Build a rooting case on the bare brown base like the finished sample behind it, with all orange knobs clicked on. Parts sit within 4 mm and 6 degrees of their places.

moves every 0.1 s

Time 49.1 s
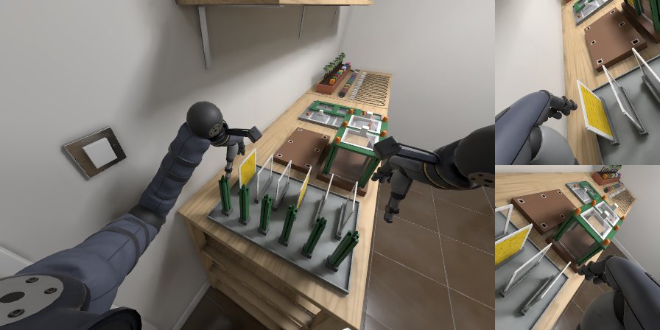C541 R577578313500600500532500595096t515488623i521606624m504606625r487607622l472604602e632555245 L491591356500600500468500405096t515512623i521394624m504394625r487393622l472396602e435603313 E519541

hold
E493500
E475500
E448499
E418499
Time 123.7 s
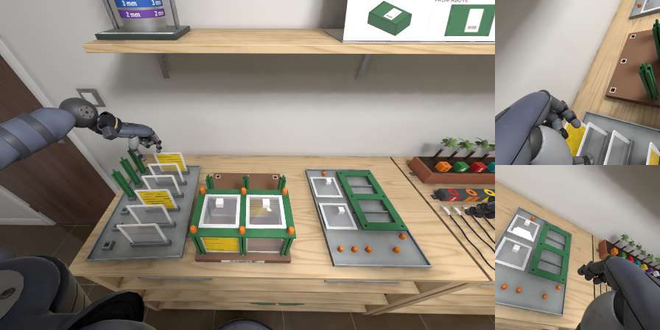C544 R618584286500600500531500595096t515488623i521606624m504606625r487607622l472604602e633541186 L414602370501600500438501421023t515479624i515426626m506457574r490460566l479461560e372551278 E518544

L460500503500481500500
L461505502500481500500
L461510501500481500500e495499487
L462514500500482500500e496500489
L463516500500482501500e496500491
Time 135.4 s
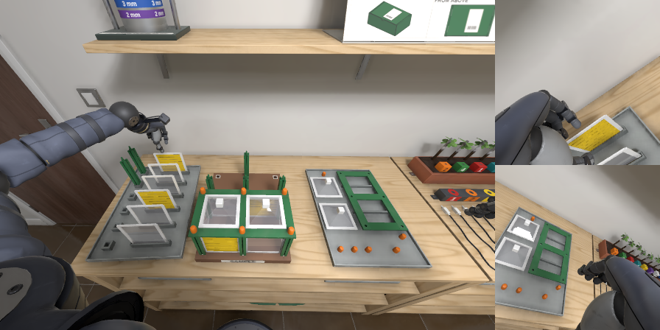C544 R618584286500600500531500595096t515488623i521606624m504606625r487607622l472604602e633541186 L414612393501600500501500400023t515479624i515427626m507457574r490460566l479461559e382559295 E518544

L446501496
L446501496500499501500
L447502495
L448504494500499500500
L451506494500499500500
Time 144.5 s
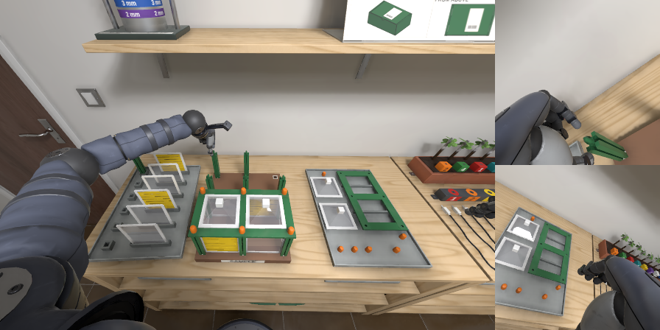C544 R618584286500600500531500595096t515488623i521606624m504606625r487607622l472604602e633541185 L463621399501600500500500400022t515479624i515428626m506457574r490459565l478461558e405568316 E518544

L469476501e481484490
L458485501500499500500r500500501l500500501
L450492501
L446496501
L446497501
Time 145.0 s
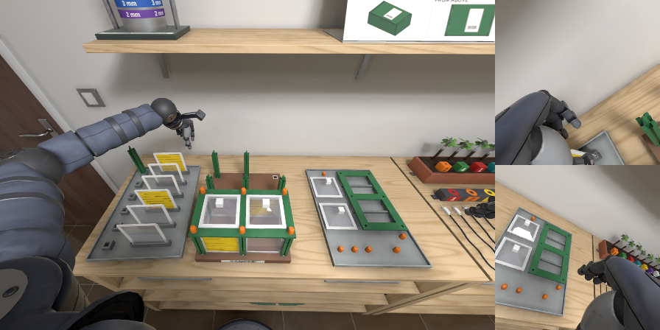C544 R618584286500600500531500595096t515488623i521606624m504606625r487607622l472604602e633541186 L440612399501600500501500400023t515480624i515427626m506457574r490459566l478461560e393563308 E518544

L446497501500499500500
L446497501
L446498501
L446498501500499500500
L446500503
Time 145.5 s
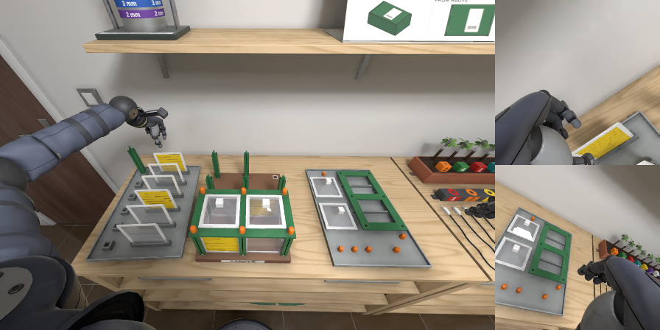C544 R618584286500600500531500595096t515488623i521606624m504606625r487607622l472604602e633541186 L410611400501600500503500400023t515480624i515427626m506457574r490459566l478461560e384560299 E518544

L447502505
L448505507500499501500
L449508508e504501506
L452509509e508502511
L455508508e511504513
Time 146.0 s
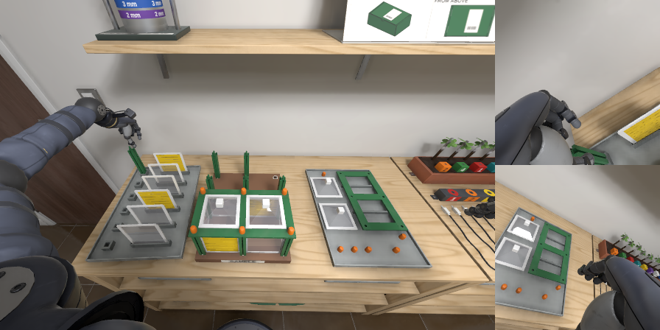C544 R618584286500600500531500595096t515488623i521606624m504606625r487607622l472604602e633541185 L382614404500600500504500400023t515480624i515427626m506457574r490459566l478461560e385561300 E518544

L466507506e511503513
L476504505500499501500e511502512
L487501503
hold
hold
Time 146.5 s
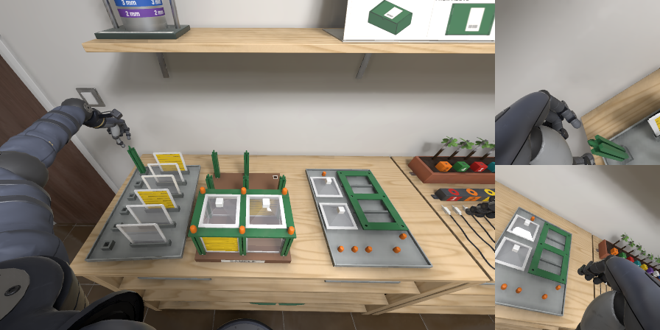C544 R618583286500600500531500595096t515488623i521606624m504606625r487607622l472604602e633541185 L370615406500600500504500400023t515480624i515427626m506457574r490459566l478461560e390561305 E518544

hold
L500506500
L500512500
L501517500
L501520500
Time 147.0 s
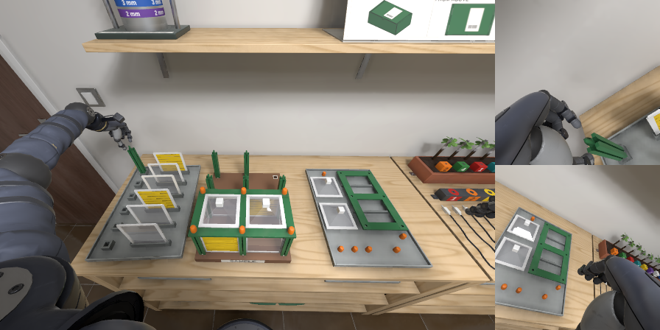C544 R618583286500600500531500595096t515488623i521606624m504606625r487607622l472604602e633541186 L370619406500600500505500400023t515480624i515427626m506457574r490459566l478461560e391563306 E518544

L501521501
L500519500t500496500i499504500
L500515500i499505500
L499510500t500496500i500505500
L500505500t500496500i500506500
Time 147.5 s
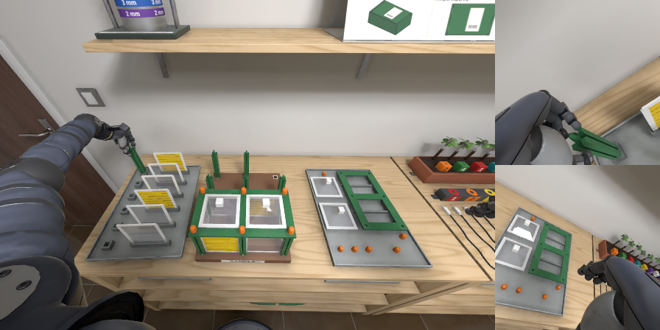C544 R618583286500600500531500595096t515488623i521606624m504606625r487607622l472604602e633541186 L371629406500600500504500400017t515476624i515430626m506457574r490459566l478461560e393567307 E518544

Li500506500
Lt500497500i500506500
Lt500497500i501506500
Lt500496500i501506500
L500500500t500496500i501507499
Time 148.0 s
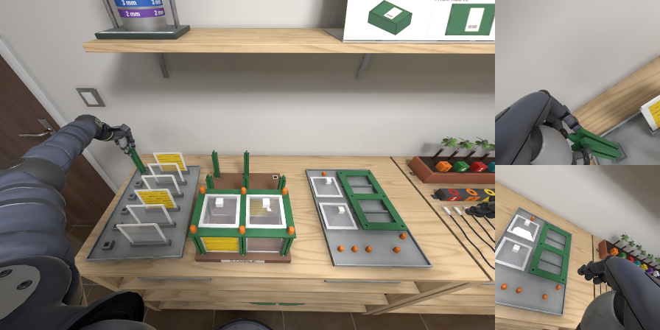C544 R618583286500600500531500595096t515488623i521606624m504606625r487607622l472604602e633541186 L371629406500600500504500400010t515472624i516438626m506457574r490459566l478461560e393568307 E518544

Lt501494498i501508497l501500499
Lt502481494i503520492m500500497r500500497l501500498
Lt503468487i505530485l501500497
L500495500t504466486i506531484m500500497r500500497
L501489500t504466485i506532483m500500497r500500497l501500497
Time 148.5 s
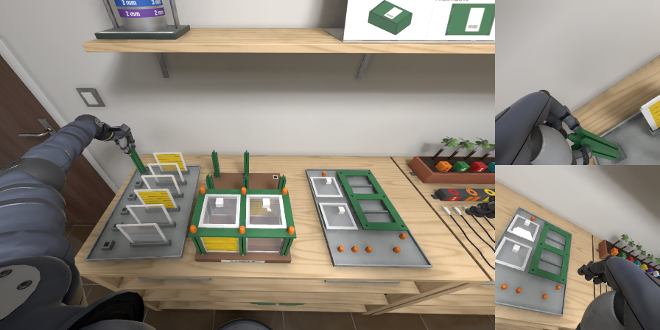C544 R618583286500600500531500595096t515488623i521606624m504606625r487607622l472604602e633541185 L371629406500600500504500400007t515471624i517441625m506456571r490460563l479461557e393567307 E518544

L502481500m500500497r500500497
L505476502t504467486m500500497l500500498
L512472508m500500497r500500497l500500498
L521471513
L530470519500501500500m500500497r500499497l500499498
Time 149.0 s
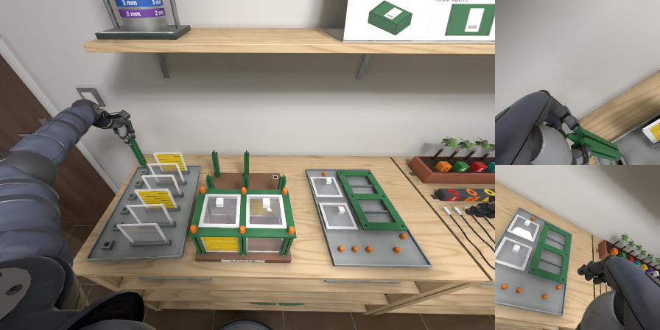C544 R618583286500600500531500595096t515488623i521606624m504606625r487607622l472604602e634541186 L376616409500600500504500400007t515470624i516441625m506456567r490460559l479461554e393562308 E518544

L536470522
L540473522m500500497r500499498l500499498
L542478518
L546485511501501500500e507493506
L549492505m500499499r500499499l500499499e502497503
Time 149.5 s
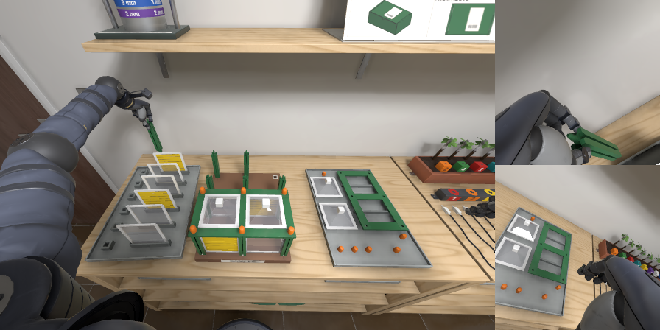C544 R618583286500600500531500595096t515488623i521606624m504606625r487607622l472604602e633541185 L398603419500600500503500400007t515470624i516441625m506456564r490459557l478459552e401558315 E518544

L551499500e501500501
L553503497e502500502
L554504496
L555504496500501499500
L555505495
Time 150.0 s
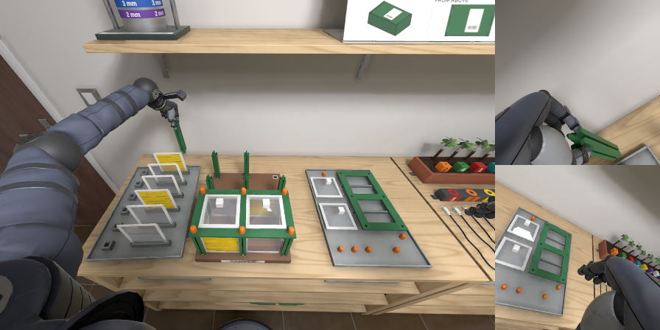C544 R618584286500600500531500595096t515488623i521606624m504606625r487607622l472604602e633541185 L427605418500600501502501400007t515470624i516441625m506455563r490458556l478458551e403559317 E518544

L555505495
L554505496
L554504496500501500500
L555504496t505467485r499499499e523501511
L555504495e526500512
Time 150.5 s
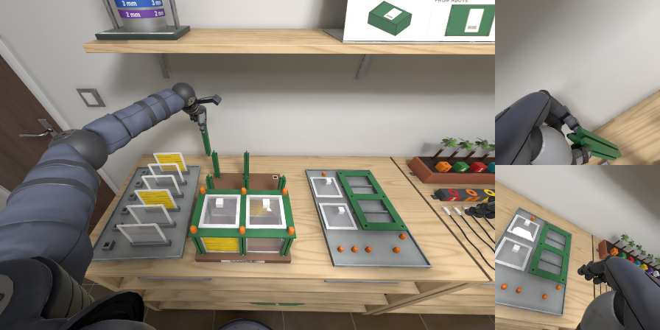C544 R618584286500600500531500595096t515488623i521606624m504606625r487607622l472604602e633541185 L457607416500600501501501400007t515470624i516441625m506455563r490458556l478458551e414560323 E518544

L554504496e529500512
L554504496501501500500
L554504496
L554505495
L553506493
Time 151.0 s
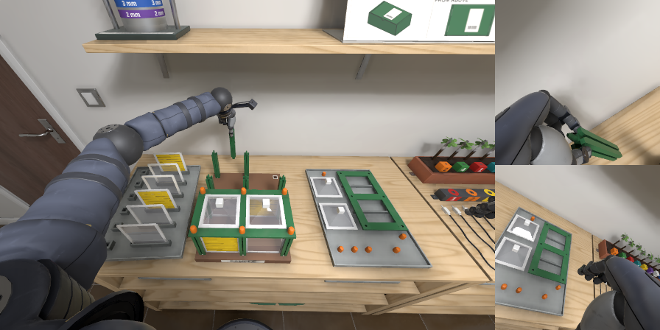C544 R618584286500600500531500595096t515488623i521606624m504606625r487607622l472604602e633541185 L487610414500600502500502400007t516470624i516440625m506455563r489457556l478458551e431562329 E518544

L552507491e537502506
L551510487e535501504
L550512483501501500500
L548514480
L547515479
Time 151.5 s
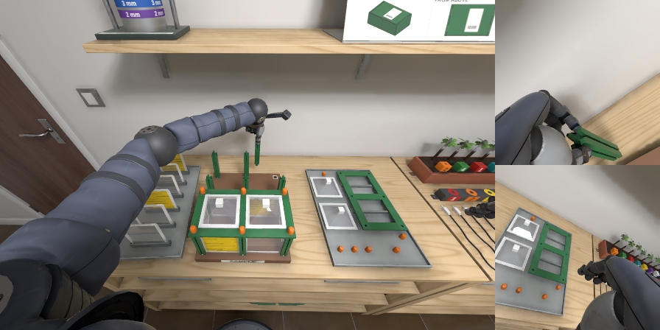C544 R618584286500600500531500595096t515488623i521606624m504606625r487607622l472604602e633541186 L512615408500600503499503400007t516470624i516440625m506455563r489457556l478458551e450564330 E518544

L545514480500501500500
L541513482
L532510486e526502496
L522506491
L510502495
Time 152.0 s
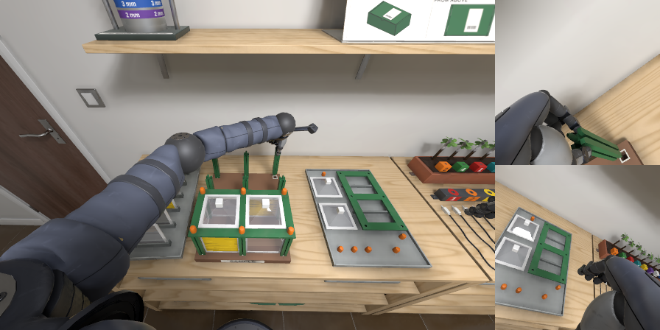C544 R618584286500600500531500595096t515488623i521606624m504606625r487607622l472604602e633541186 L534622398500600503499503400007t516470624i516440625m506455563r489457556l478458551e465567328 E518544

hold
hold
hold
L500501501499499500500
L500503502
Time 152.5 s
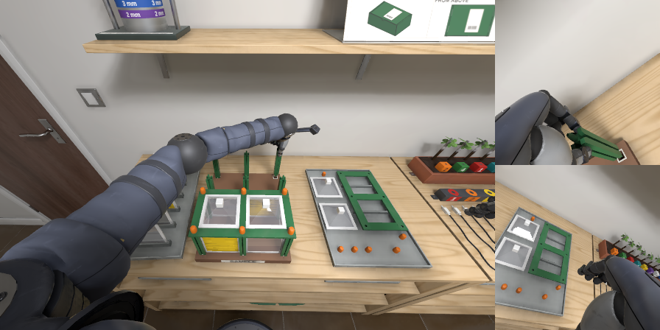C544 R618584286500600500531500595096t515488623i521606624m504606625r487607622l472604602e633541185 L535623398500600502499502400007t516470624i516440625m506455563r489457556l478458551e466567328 E518544

L500505502499498500500
L499506502499498500500
L499508501499499500500
L499509500
L499509500
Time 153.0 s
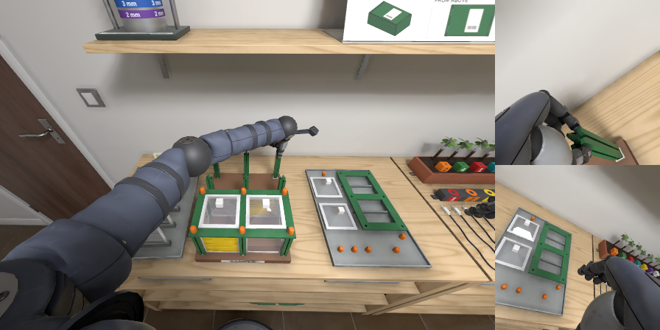C544 R618584286500600500531500595096t515488623i521606624m504606625r487607622l472604602e633541185 L535626398500600500501500400007t516470624i516440625m506455563r489457556l478458551e468569327 E518544

L500509500
L500507500
L500504500
L500502500
hold
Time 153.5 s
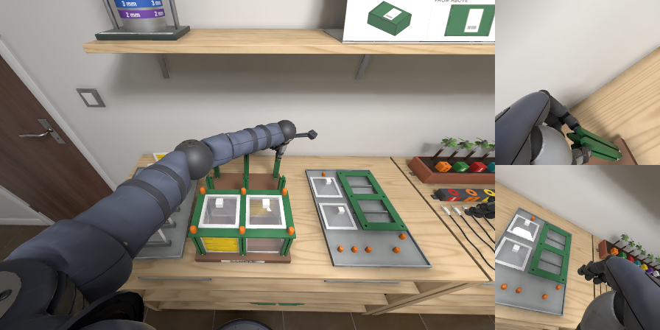C544 R618584286500600500531500595096t515488623i521606624m504606625r487607622l472604602e633541185 L535630399500600500501500400007t516470624i516440625m506455563r489457556l478458551e469571327 E518544

hold
Lt504475491i504525489
Lt501491498i501509497
Lt500501500i500499500
Lt500502500i500498500
Lt500503500i500497500
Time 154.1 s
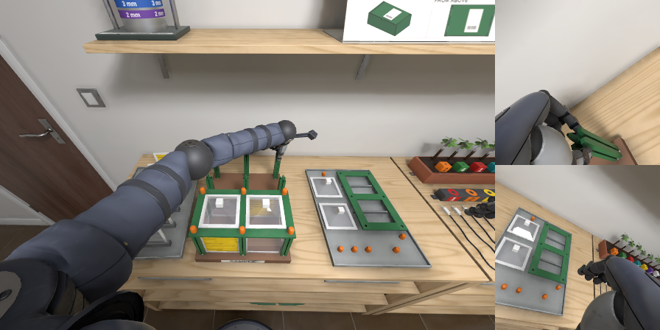C544 R618584286500600500531500595096t515488623i521606624m504606625r487607622l472604602e633541186 L535630399500600500501500400010t516472624i516438626m506455563r489457556l478458551e469571327 E518544

Lt500504500i500497500
Lt500509500i500490500m500502503r500502504l501501504
Lt499506500i499491500m500503505r500501503l500501503
Lt499503500m500501509r500502507l501502506
Lm500500506r500501504l500500503
